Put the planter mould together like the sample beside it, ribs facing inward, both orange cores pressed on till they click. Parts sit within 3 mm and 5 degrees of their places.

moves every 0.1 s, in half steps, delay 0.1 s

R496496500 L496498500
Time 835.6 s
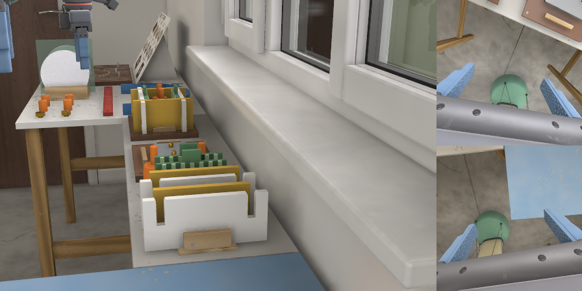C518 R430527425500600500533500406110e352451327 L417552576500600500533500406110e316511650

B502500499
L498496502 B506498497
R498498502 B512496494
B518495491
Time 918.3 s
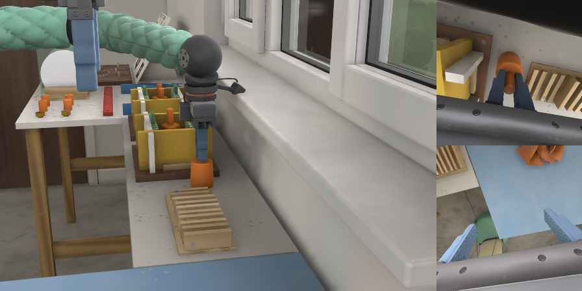C518 R465527400500600500519500402110e372452315 L491593521500600500519500402015e407531616

Re519492508 L498446502
L496426500e505478494
L498396502e503460494
Re517502511 L493398509e502462496
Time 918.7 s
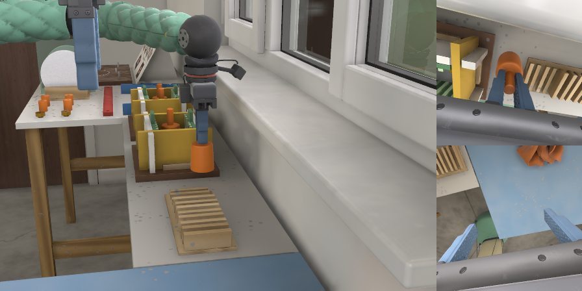C518 R465527400500600500519500402110e373450314 L492581521500600500519500402015e407525616

L482396530
L468406549
L454434572
L447456583
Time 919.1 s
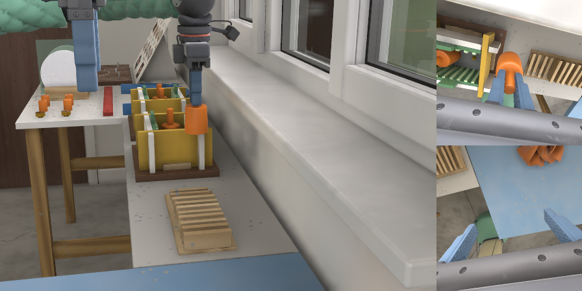C518 R465527400500600500519500402110e373450315 L487563528501600500519500402015e403517620

L445480589
L447504583
L457534564e453520544
L472558545e472528526
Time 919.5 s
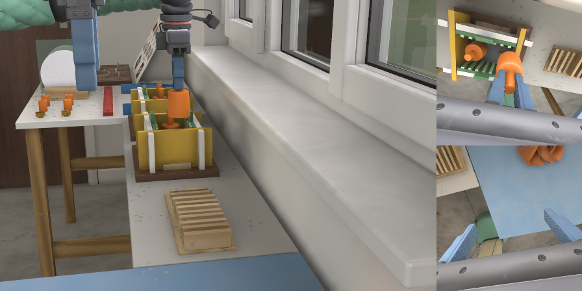C518 R465527400500600500519500402110e373451314 L477561545501600500519500402015e390516634

L486568521e487532513
L493568509
L496552502
L496532502
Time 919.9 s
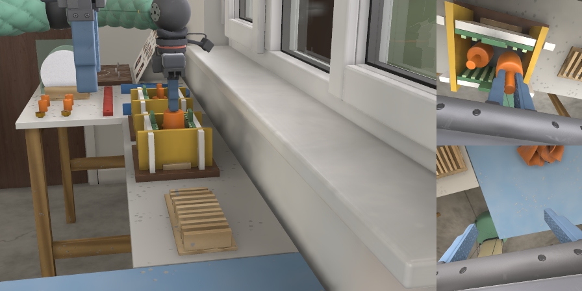C518 R465527400500600500519500402110e373452314 L474575549500600500519500402015e385522639

L496512500
hold
hold
L498498502
hold
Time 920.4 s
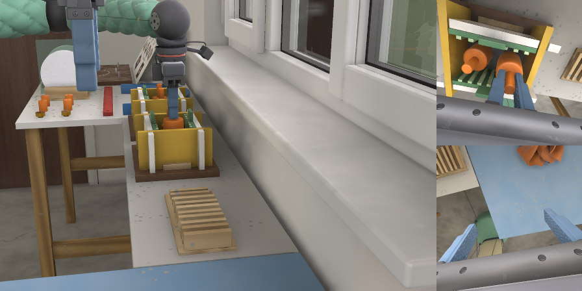C518 R465527400500600500519500402110e373451314 L474578549500600500519500402015e384524639

hold
L498506502
L496516502
L496524502
